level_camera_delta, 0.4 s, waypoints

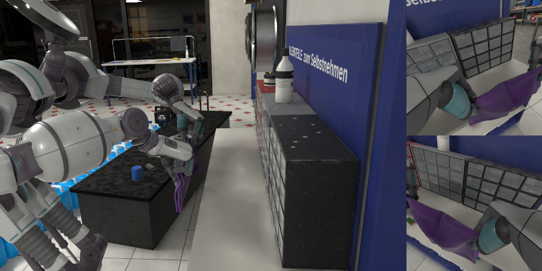R -93 427 923, 0 94 35, 100 -1 4, 0, tips 20 47 154, 25 68 156, 9 56 78. L -68 408 1153, -8 94 -33, -97 1 24, 0, tips 22 -45 154, 26 -66 156, 9 -56 79. Camera 1422, -1 31 95, 100 5 0

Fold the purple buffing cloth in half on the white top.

R500501500499499501500t503526490i504474489m500500500 L500500500500500500501t502474490i503524490m500501501
